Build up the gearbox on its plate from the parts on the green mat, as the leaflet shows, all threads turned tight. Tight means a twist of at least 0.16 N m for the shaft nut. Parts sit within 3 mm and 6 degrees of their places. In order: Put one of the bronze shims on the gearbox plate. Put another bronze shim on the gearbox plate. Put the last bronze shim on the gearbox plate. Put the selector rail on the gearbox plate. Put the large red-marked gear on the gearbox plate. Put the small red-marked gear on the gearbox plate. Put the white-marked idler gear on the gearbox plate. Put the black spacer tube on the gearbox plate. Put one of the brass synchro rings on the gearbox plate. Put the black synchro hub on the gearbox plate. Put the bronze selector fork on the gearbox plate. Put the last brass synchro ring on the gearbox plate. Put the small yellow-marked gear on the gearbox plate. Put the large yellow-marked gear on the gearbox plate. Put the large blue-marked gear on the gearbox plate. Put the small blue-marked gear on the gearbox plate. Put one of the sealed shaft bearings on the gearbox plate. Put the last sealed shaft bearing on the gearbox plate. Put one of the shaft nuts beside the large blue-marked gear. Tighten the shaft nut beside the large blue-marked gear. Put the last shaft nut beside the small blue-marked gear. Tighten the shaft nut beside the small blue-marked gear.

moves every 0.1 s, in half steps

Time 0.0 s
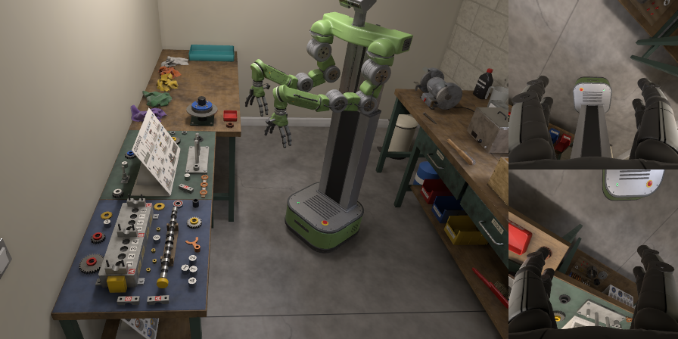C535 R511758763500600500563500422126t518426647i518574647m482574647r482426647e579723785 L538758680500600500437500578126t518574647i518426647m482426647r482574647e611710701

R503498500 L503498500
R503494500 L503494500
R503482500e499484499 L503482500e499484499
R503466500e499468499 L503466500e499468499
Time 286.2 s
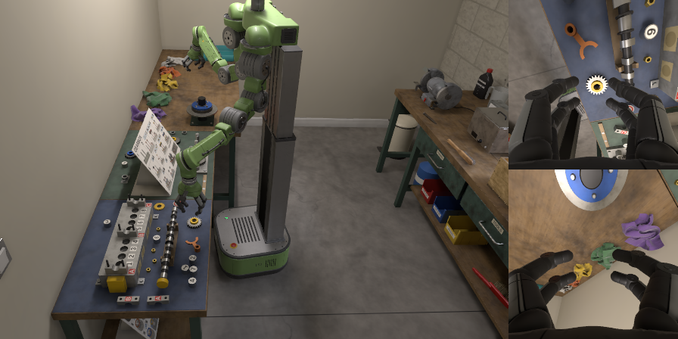C535 R410722821476593528425500434052t519466634i518534633m482534634r482466634e470702754 L444770547501600503404500528042t518529647i518471647m482471647r482529647e483696612

L547538406496564501500
L547546412496562501500
L542550421496558501500
L530552446497542503500
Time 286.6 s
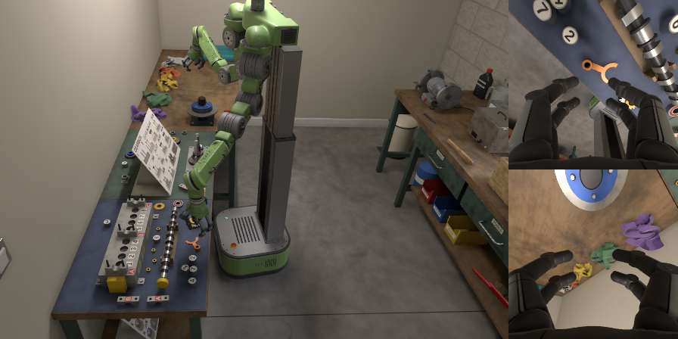C535 R410722820476593528425500434052t519466634i518534633m482534634r482466634e470702754 L452780529501600502425499566042t518529647i518471647m482471647r482529647e482694597

L517546468497524503500
L508528488
hold
L500498503497500500500
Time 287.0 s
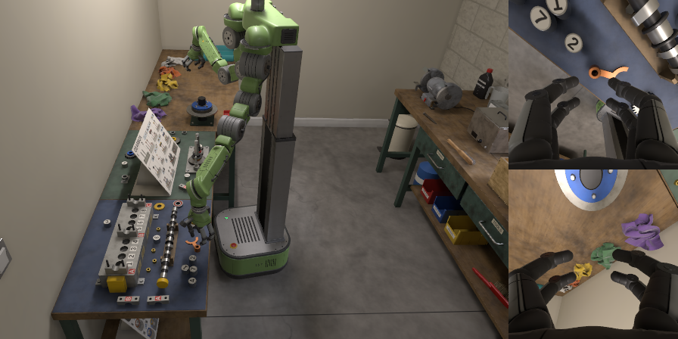C535 R410722820476593528425500434052t519466634i518534633m482534634r482466634e470702754 L454785526500600501430499571042t518529647i518471647m482471647r482529647e481695592

hold
L501502501
L501518501500502500500
L500536503
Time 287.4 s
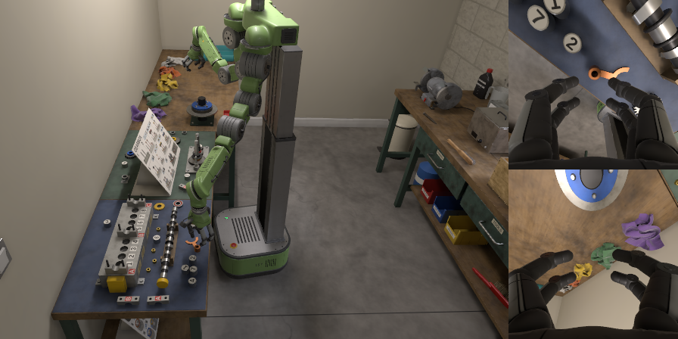C535 R410722821476593528425500434052t519466634i518534633m482534634r482466634e470702754 L454788526500600501430500572042t518529647i518471647m482471647r482529647e481695592

L500546506
L500548506497502500500
L500540503
L501526501499500501500
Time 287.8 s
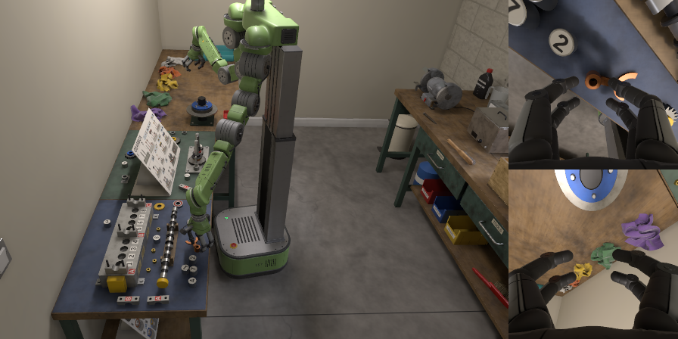C535 R410722820476593528425500434052t519466634i518534633m482534634r482466634e470702754 L453797526500600500431500573042t518529647i518471647m482471647r482529647e480698589

L501512501
hold
hold
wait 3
L501498504
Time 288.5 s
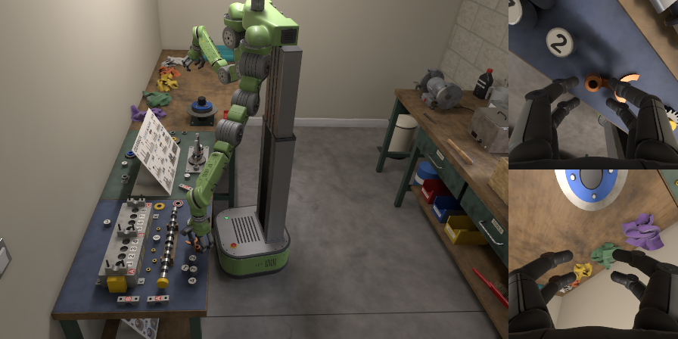C535 R410722820476593528425500434052t519466634i518534633m482534634r482466634e470702754 L453799526500600500431500572042t518529647i518471647m482471647r482529647e480698589

hold
hold
hold
R501504501 L501500501t500495500i500505500m500505500r500495500
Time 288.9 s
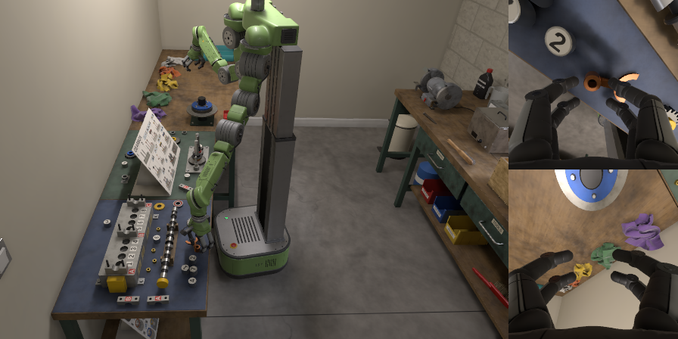C535 R410722820476593528425500434052t519466634i518534633m482534634r482466634e470702754 L453799527500600500431500572042t518529647i518471647m482471647r482529647e480698589

hold
L501500501t500495500i500505500m500505500r500495500
Lt500495500i500505500m500505500r500495500
Lt500495500i500505500m500505500r500495500
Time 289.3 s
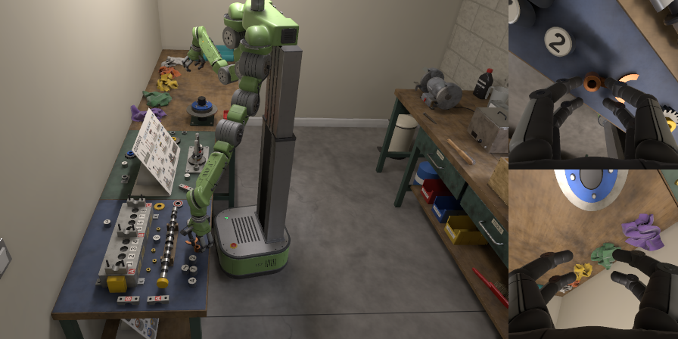C535 R410722820476593528425500434052t519466634i518534633m482534634r482466634e470703754 L453799527500600500431500572030t518523647i518477647m482477647r482523647e480698589

Lt500495500i500505500m500505500r500495500
Lt500495500i500505500m500505500r500495500
Lt500495500i500501500m500505500r500495500
Lt500495500m500505500r500495500
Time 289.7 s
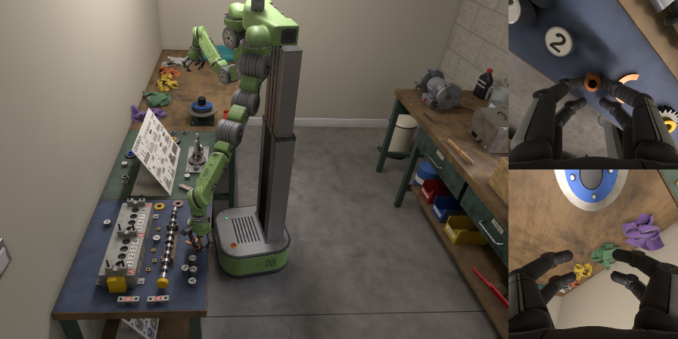C535 R410722820476593528425500434052t519466634i518534633m482534634r482466634e470703754 L453799527500600500431500572023t518518647i518479647m482483647r482517647e480698589

Lt500497500m500505500r500495500
Lt501500500m500505500r500495500
Lm500505500r500495500
Lt500493497i500512496m500508496r500492496
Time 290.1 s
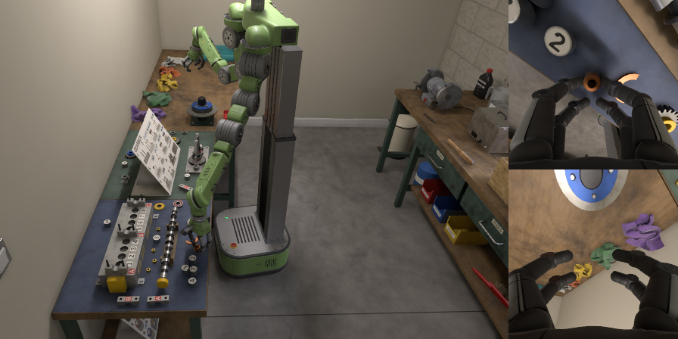C535 R410722820476593528425500434052t519466634i518534633m482534634r482466634e470703754 L453799527500600500431500572023t519517647i518479647m482489647r482512647e480698589

Lt500485495i500521492m500516492r500484492
Lt500480491i500528487m500522487r500478487
Li500527488m500518490r500482490
L501498501i500528488m500517491r500483491
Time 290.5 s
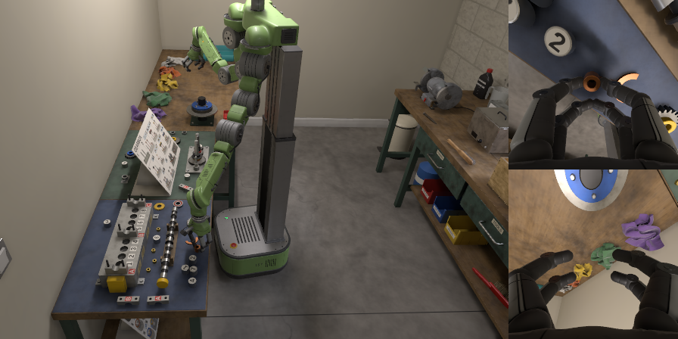C535 R410722820476593528425500434052t519466634i518534633m482534634r482466634e470703754 L453799527500600500431500572019t519515646i518480647m482495643r482505643e480698589

L501494501t500482492
L501488501e504508510
L501482501e505514514
L501484501e504508510
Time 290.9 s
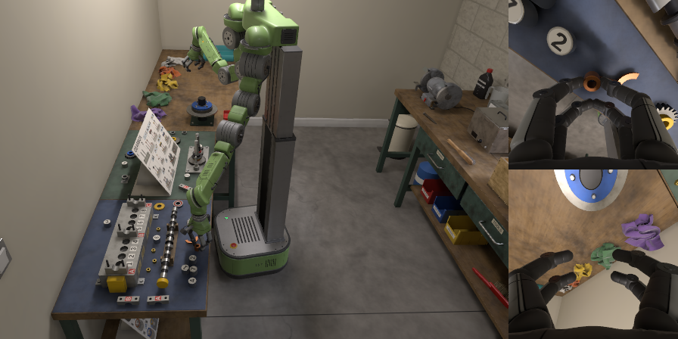C535 R410722820476593528425500434052t519466634i518534633m482534634r482466634e470703754 L453797527500600500431500572019t519515646i518480647m482495643r482505643e480700591

Le501502504
L501494501
hold
hold
hold
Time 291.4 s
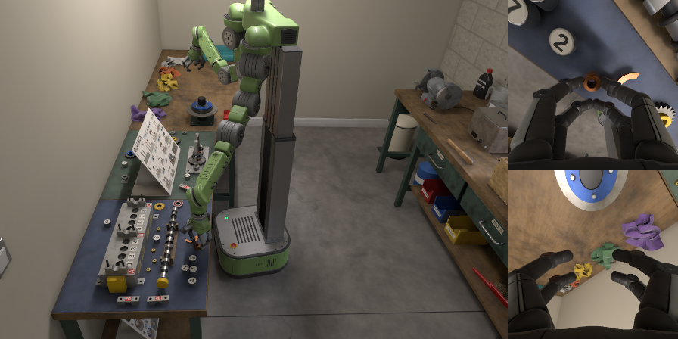C535 R410722820476593528425500434052t519466634i518534633m482534634r482466634e470703754 L453796527500600500431500572019t519515646i518480647m482495643r482505643e481700591

R503500503
L501496501
L501494501
hold
hold
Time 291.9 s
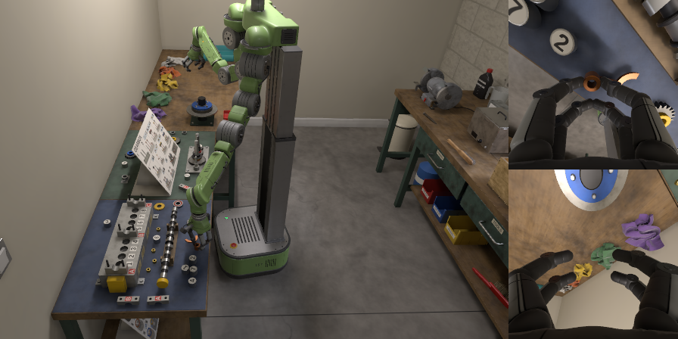C535 R410722820476593528425500434052t519466634i518534633m482534634r482466634e470703754 L453796527500600500431500572019t519515646i518480647m482495643r482505643e481700591

L501498501
hold
L498492510500502500500
L493486522500506500500
L490476539501508499500
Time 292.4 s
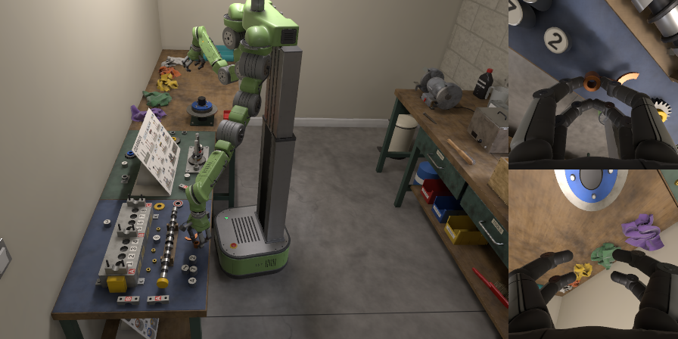C535 R410722820476593528425501434052t519466634i518534633m482534634r482466634e470703754 L452794530500600500433500574019t519515646i518480646m482495643r482505643e481701594

L485468554501512499500
L477460570501516499500i501528488
L472456582503520497500i501528488
L469452591504522496500i501528488
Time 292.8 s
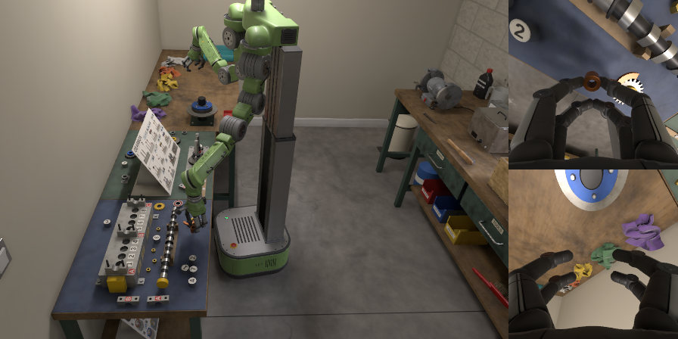C535 R410722820476593528425501434052t519466634i518534633m482534634r482466634e470703754 L447786545502600501443500582019t519515646i518481646m482495643r482505643e483704608

L466450593503522494500i501527488
L466452593505522493500i502527488
L466454593506522495500i502527488
L464454595506520495500i502527488
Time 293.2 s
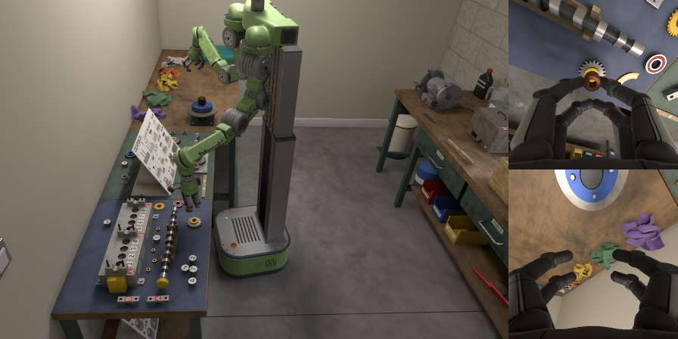C535 R410722821476593528425501434052t519466634i518534633m482534634r482466634e470703754 L440775565506600502457501590019t519515646i518481646m482495643r482505643e484703621

L463456596505520493500i502527488
L461460594505520493500i502527488
L463462596505520493500i502527488
L464464597505518493500i502527488
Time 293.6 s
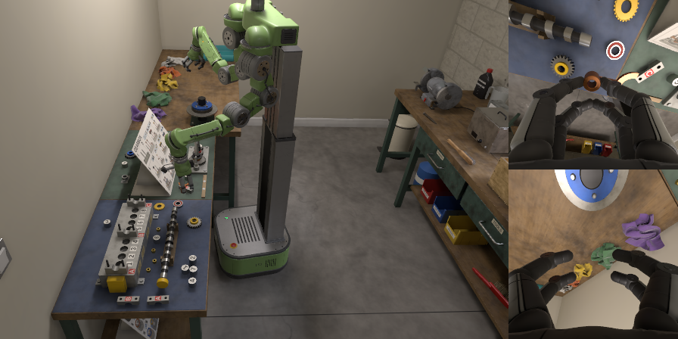C535 R410722821476593528425500434052t519466634i518534633m482534634r482466634e470703754 L432767586512599502471501596019t519515646i518481646m482495643r482505643e485700631

L467466600504516496500i502527488
L472466601503514497500i502527488e506494530
L479466602503510497500i502527488e508500530
Re500498500 L486468604501506499500i502527488e516508529
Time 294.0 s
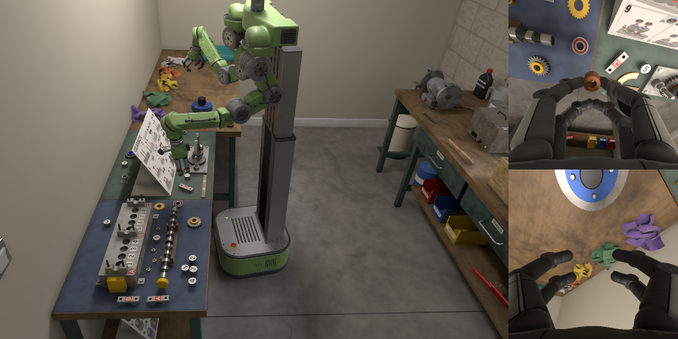C535 R410722821476593528425500434052t519466634i518534633m482534634r482466634e470703754 L426759608514599502480501598019t519515646i518481646m482495643r482505643e487698638

L495468605i502527488
L505468604503500503500i502527488
L512468605503496506500i502527488
L519470604501494507500i502527488
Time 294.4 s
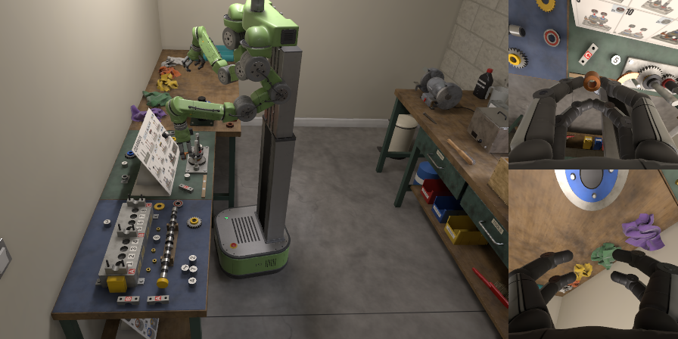C535 R410722821476593528425500434052t519466634i518534633m482534634r482466634e470703754 L428752630511599502479501598019t519515646i518481646m482495643r482505643e495698644

L523472603500494508500i502527488
L527478605500492508500i502527488
L529486603500490508500i502527488
L532506601500490508500i502527488
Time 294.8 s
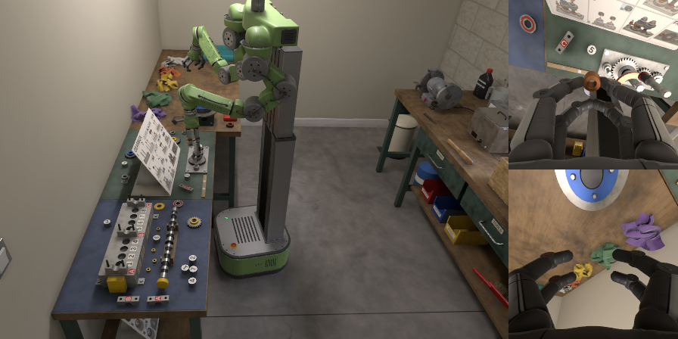C535 R410722821476593528425500434052t519466634i518534633m482534634r482466634e470703754 L433748652504600500473501596019t519515646i518481646m482495643r482505643e505699646

L531532591500490508500i503527488
L521564559501492507500i503527488
L510588526501496504500i503527488
L504584507i503527488
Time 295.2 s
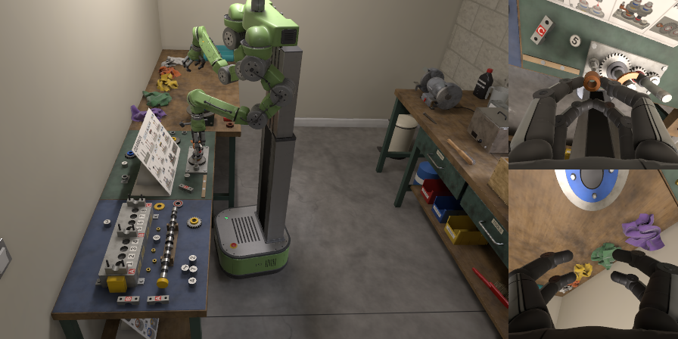C535 R410722821476593528425500434052t519466634i518534633m482534634r482466634e470703754 L437763663500600499469501595019t519515646i518481646m482495643r482505643e511708644

L501564501i503527488
L500534500i503527488
Li503527488
Li503527488
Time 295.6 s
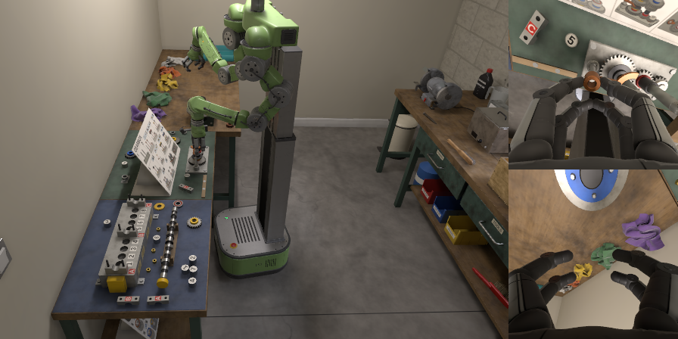C535 R410722821476593528425500434052t519466634i518534633m482534634r482466634e470703754 L436769663500600500469500595019t519515646i518481646m482495643r482505643e511711644

Li503527488
Li503527488
L501500499i503527488
R501500499 L501510499i503527488
L503524500501502499500i503527488
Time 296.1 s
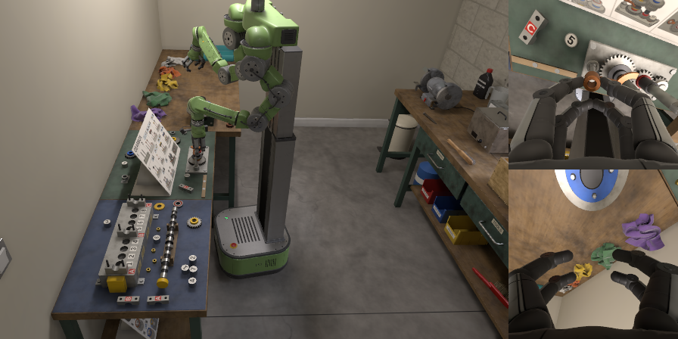C535 R410723821476593528425500434052t519466634i518534633m482534634r482466634e470703754 L437770663500600500469500595019t519515646i518481646m482495643r482505643e511712644

L503528500i503527488
L503524500501502501500i503527488
L503520497i503527488
L501518499i503527488
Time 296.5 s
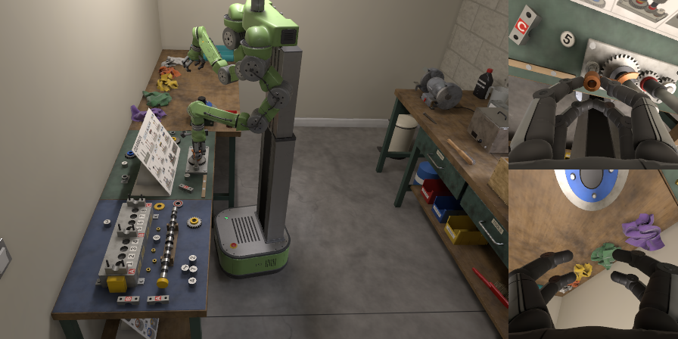C535 R410723821476593528425500434052t519466634i518534633m482534634r482466634e470703754 L437775664500600501471500596019t519515646i518481646m482495643r482505643e512713644

L503520500i503527488
L501526499t499482492i504527488
L501528499i504527488
L501524499i504527488
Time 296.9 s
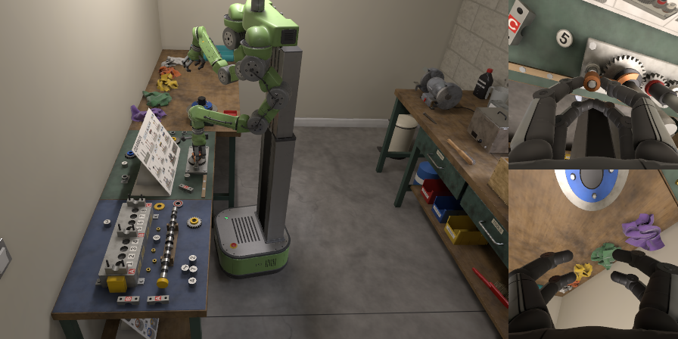C535 R410723821476593528425500434052t519466634i518534633m482534634r482466634e470703754 L437781664500600501470499596019t518515646i518481646m482495643r482505643e511715644

L501520499i504527488
L504518499i504527488
L504514499i504527488
Li504527488
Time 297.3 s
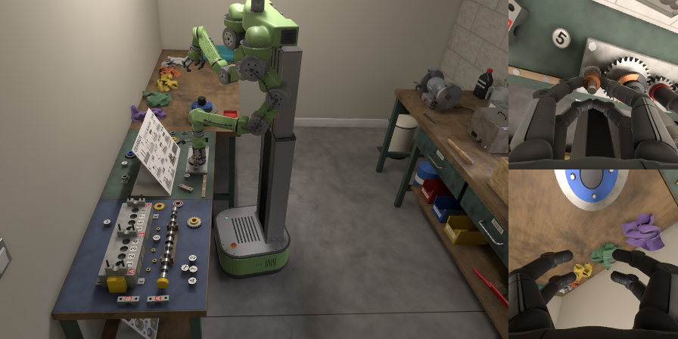C535 R410723821476593528425500434052t519466634i518534633m482534634r482466634e470703754 L437785664500600501470499596018t518515646i518480646m482495643r482505643e511716644

Li503528488
Li503528488
Li503528488
Lt500491496i502515495m500509496r500491496
Lt501500500i500501500m500501500r500499500
Lt500501500i500499500m500499500r500501500
Lt500502500i500499500m500499500r500501500
Lt500502500i500498500m500498499r500502499
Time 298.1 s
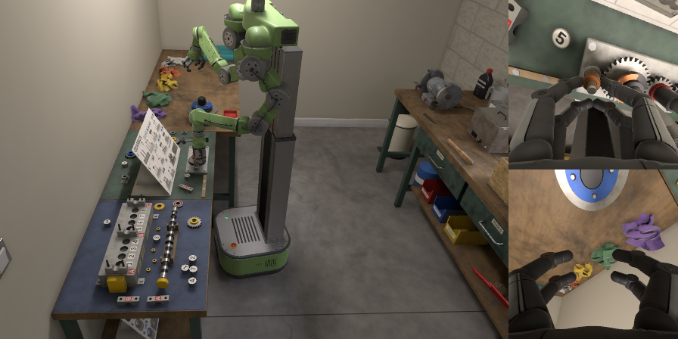C535 R410723821476593528425500434052t519466634i518534633m482534634r482466634e470703754 L437785664499600501470499596022t518516646i518478647m482493644r482507644e512716644

Lt500503501i500498500m500498500r500502500
L501504499t500510501i500492500m500487502r500513502
Lt500512501i500494499m500486502r500514502
Lt500513501i500497499m500487502r500513502
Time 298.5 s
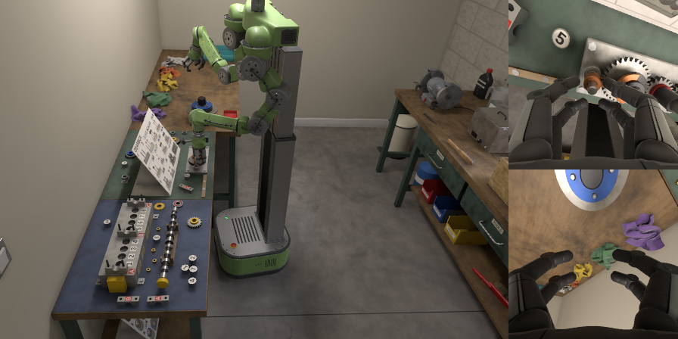C535 R410723821476593528425500434052t519466634i518534633m482534634r482466634e470703754 L437785664499600501470499596034t518522645i518472647m482482645r482519645e512716644

Lt501511502i500502500m500492502r500508502
L503500497t501509501i500503500
L504492496t501507502
L504482496m500499500r500501500
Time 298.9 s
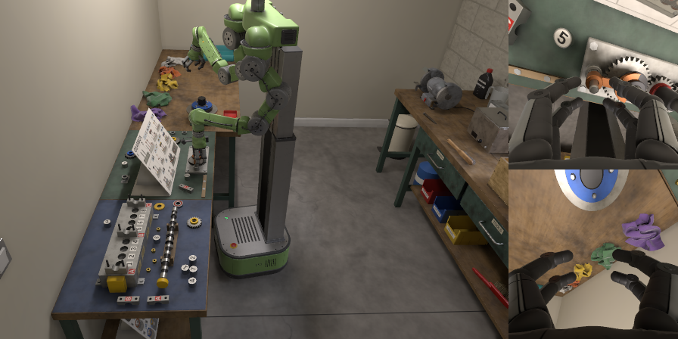C535 R410723821476593528425500434052t519466634i518534633m482534634r482466634e470703754 L437784663500600501470499595041t519531647i518475646m482476647r482524647e512716644

L503474497t500501501m500499500
L501478499t500496500
Lt499493499
hold
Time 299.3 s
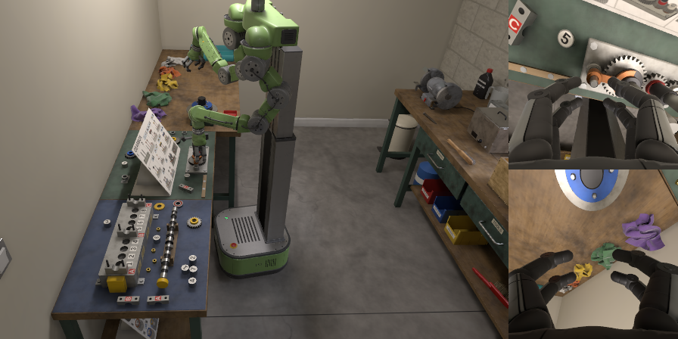C535 R410723821476593528425500434052t519466634i518534633m482534634r482466634e470703754 L437780663500600501470499596037t519527647i518475646m482476647r482524647e512715644

L501500499
hold
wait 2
L503498497
hold
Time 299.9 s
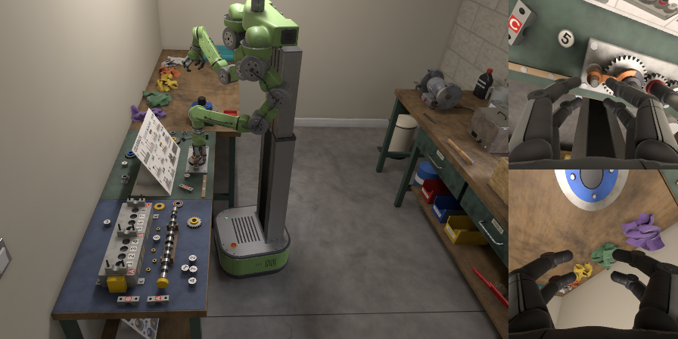C535 R410723821476593528425500434052t519466634i518534633m482534634r482466634e470703754 L437780663500600501470499596035t518525646i518475646m482475647r482524647e512715644

hold
L501500499
hold
L501496499
L501480499
L501458499
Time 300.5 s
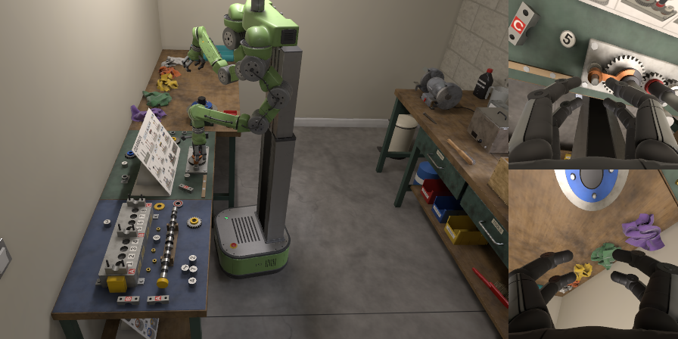C535 R410723821476593528425500434052t519466634i518534633m482534634r482466634e470703754 L437777663500600501471499596035t518525646i518475646m482475647r482524647e512714644

L501436499
L501422499
L503430500
L501446499
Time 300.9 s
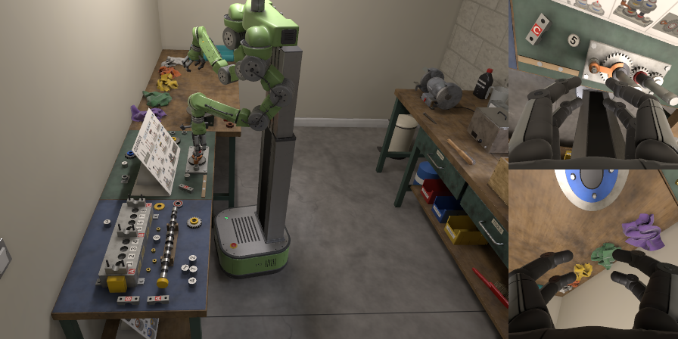C535 R410723821476593528425500434052t519466634i518534633m482534634r482466634e470703754 L437762663499600501470499596035t518525646i518475646m482475647r482524647e512710644

L500470500
hold
L501500499
hold
Lr500501500
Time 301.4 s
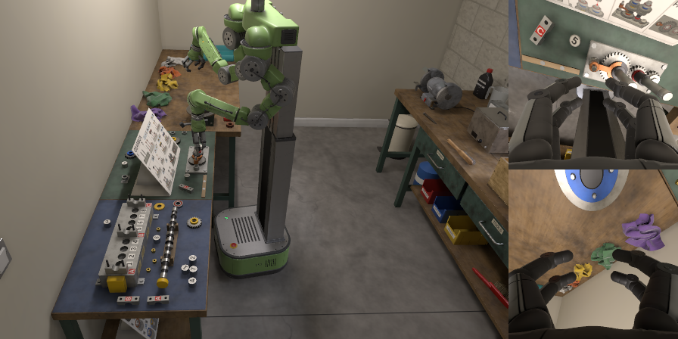C535 R410723821476593528425500434052t519466634i518534633m482534634r482466634e470703754 L437760663500600501470499596035t518525646i518475646m482475647r482524647e511708644

Lt500507502i500493502m500493502r500508502
Lt500523505i500478504m500477504r500523504
Lt500536503i500462502m500461502r500539502
Lt500539498i500459498m500459498r500541498
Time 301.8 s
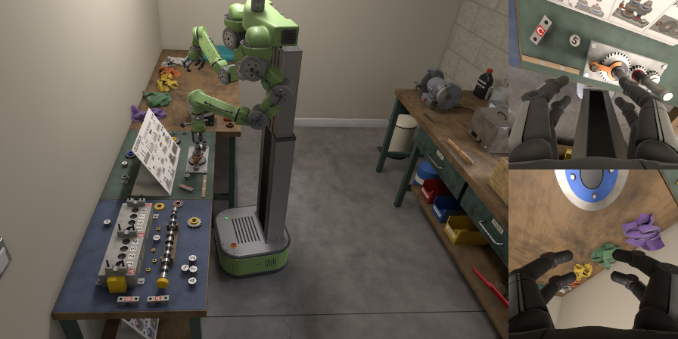C535 R410723821476593528425500434052t519466634i518534633m482534634r482466634e470703754 L437760663500600501470499596089t518553651i518448651m482448651r482553651e511708644

Lt500528496i500471496m500471496r500529496
hold
hold
Lm500498499
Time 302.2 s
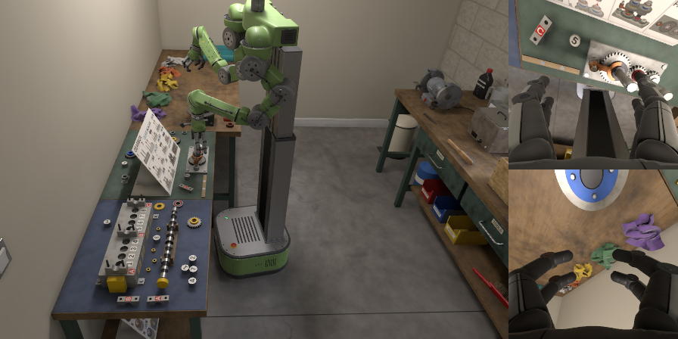C535 R410723821476593528425500434052t519466634i518534633m482534634r482466634e470703754 L437760663500600501470499596126t518574647i518427647m482427647r482573647e511708644

L500500494t501496500i500503500m500502500r500498500
L491498476500492500500t501491500i500508500m500508500r500492500
L480496454500484500500t500488499i500512500m500511500r500489500
L470496428501472499500t500490499i500511499m500510499r500489499
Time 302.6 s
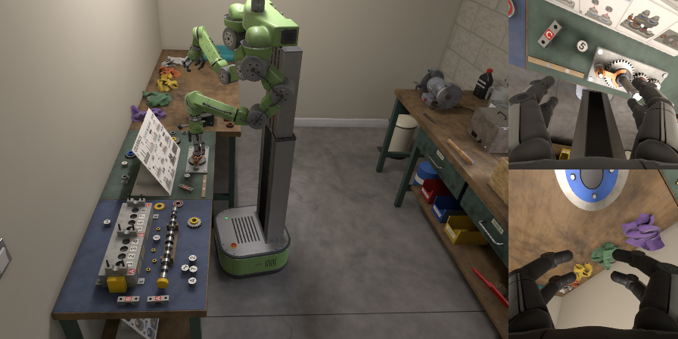C535 R410723821476593528425500434052t519466634i518534633m482534634r482466634e470703754 L434760656500600501463499593111t518564647i518437647m482436647r482564647e510708645

L463498409500464497500t500492499i500511499m500510499r500490499
L461496398500456497500t500494500i500511500m500510500r500489500
L461496395500450497500t500495500i500513500m500512500r500488500
L463498393502444496500t500494500i500513498m500512500r500488500
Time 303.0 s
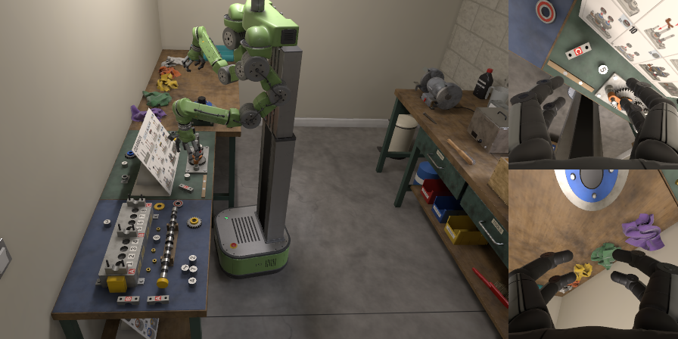C535 R410723821476593528425500434052t519466634i518534633m482534634r482466634e470703754 L425759634502600503434499575089t518556647i518451646m482449647r482551647e500708646

L464500392503438494500t500493500i500512494m500511497r500488496
L467502395504434496500t500492500i500513488m500512492r500488491
L465504399503434497500t500492500i500505493m500513486r500488486
L462506402501432499500t500491496i500504493m500505493r500496493
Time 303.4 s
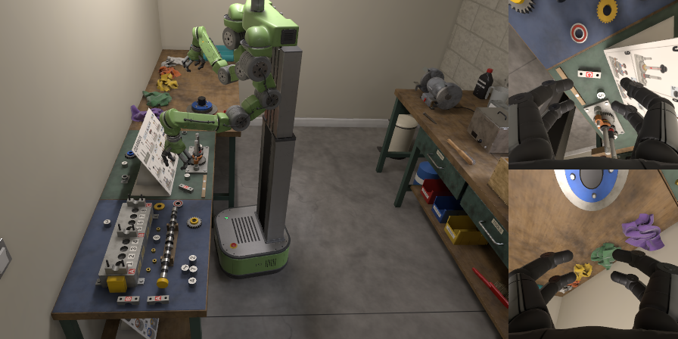C535 R410723821476593528425500434052t519466634i518534633m482534634r482466634e470703754 L417760613503600509406500535066t518546647i518464637m482465637r482535636e486708639

L457508404500432500500t500491492i500503495m500503493r500497493
L448516410496436501500t500491489m500501496
L439526418490442501500t500495493r500498497
L441550435487454501500t500496494i500500499
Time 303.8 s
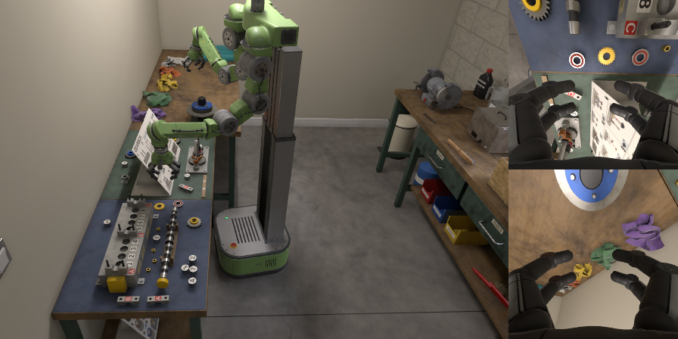C535 R410723821476593528425500434052t519466634i518534633m482534634r482466634e470703754 L405765594500600506400501491052t518536636i518468632m482467632r482533632e473709629

L450576454487466501500t500497496
L466594471490480501500t500497501i500504499m500505499r500495499
L481596485493490501500t500501501i500499500m500500501r500499500
L493582495t500499500i500501500m500502500r500498500
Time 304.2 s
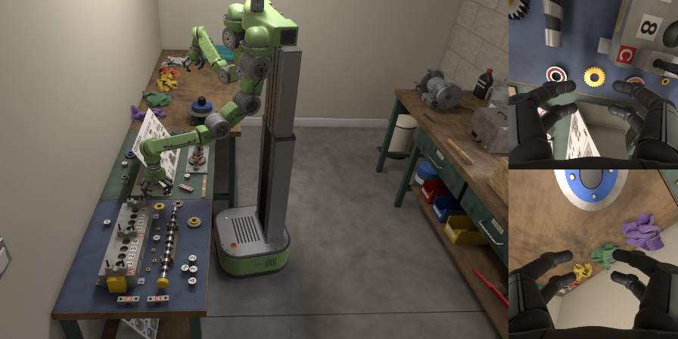C535 R410723821476593528425500434052t519466634i518534633m482534634r482466634e470703754 L398785588501600501403502478049t518534635i518469632m482469632r482531631e465712624

L499562501497498503500t500499496i500498500m500498500r500502500
L500534503t500499497i500499500r500502500
hold
L501500501m500499500
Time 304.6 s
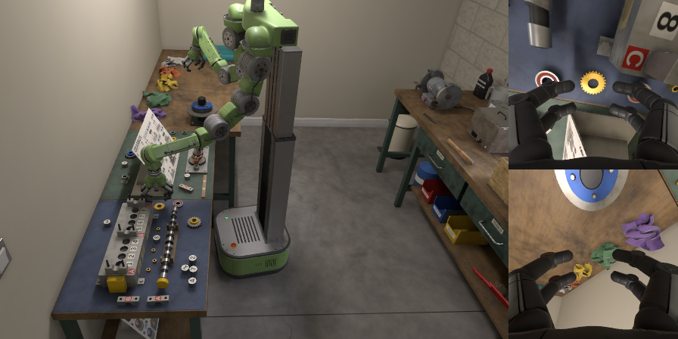C535 R410723821476593528425500434052t519466634i518534633m482534634r482466634e470703754 L398791588500600500403500477049t518533632i518468632m482467631r482532631e464713624

hold
hold
hold
L501516501
L501536501
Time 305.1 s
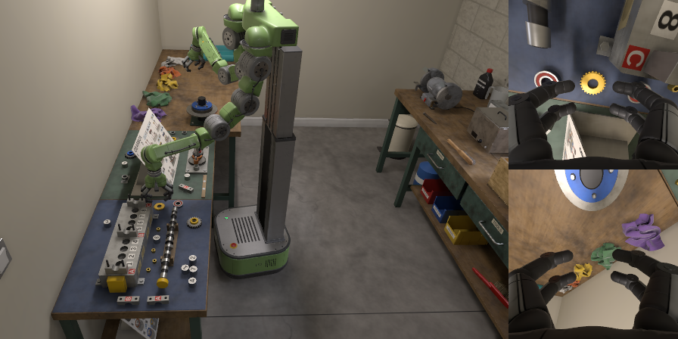C535 R410723821476593528425500434052t519466634i518534633m482534634r482466634e470703754 L398792588500600500403500477049t518533632i518468632m482467631r482533631e464713624

L503546503
L501548501
L501540501
L501528501
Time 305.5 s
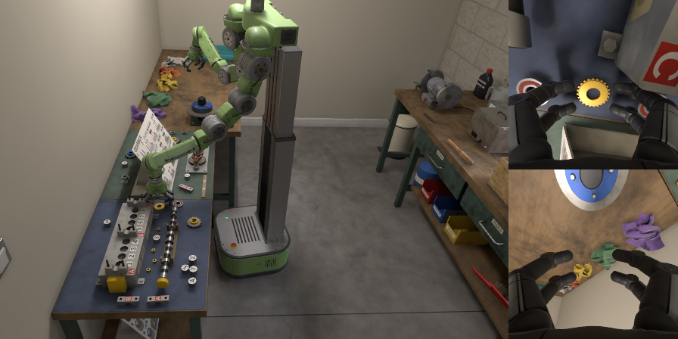C535 R410723821476593528425500434052t519466634i518534633m482534634r482466634e470703754 L398802588500600500403501477049t518533632i518468632m482467631r482533631e461714623

L503514500
hold
hold
hold
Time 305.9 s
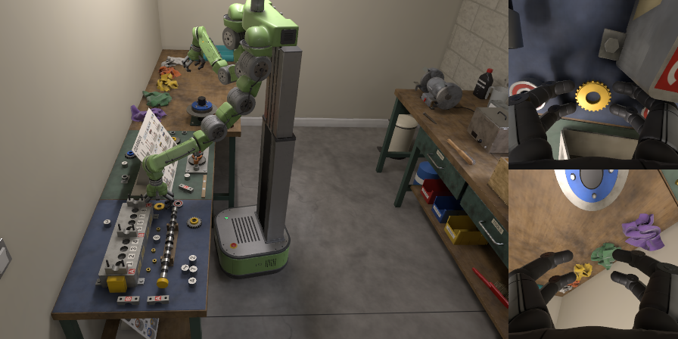C535 R410723821476593528425500434052t519466634i518534633m482534634r482466634e470703754 L398804588500600500403500477049t518533632i518468631m482467631r482533631e461714623

Lt500497499i500503499m500503499r500497499
Lt500492499i500508499m500509499r500492499
Lt500488499i500512499m500512499r500488499
Li500512500m500512500r500488500
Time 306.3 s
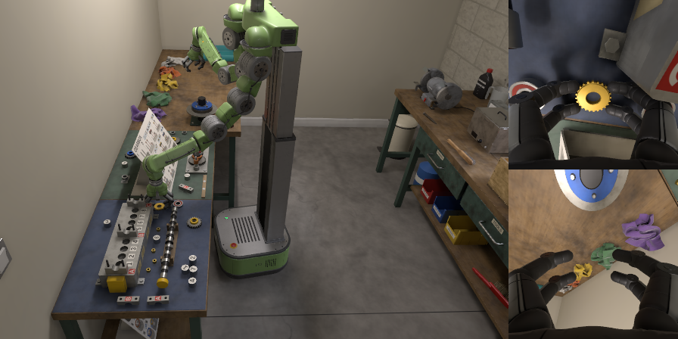C535 R410723821476593528425500434052t519466634i518534633m482534634r482466634e470703754 L398804588500600500403500477034t518525631i518475631m482475631r482525631e461714623

Lt500492500i500511500
Lt500498497i500505497m500506497r500496497
Lt500494495i500510493m500511493r500490494
Lt500491493i500515490m500516490r500485491
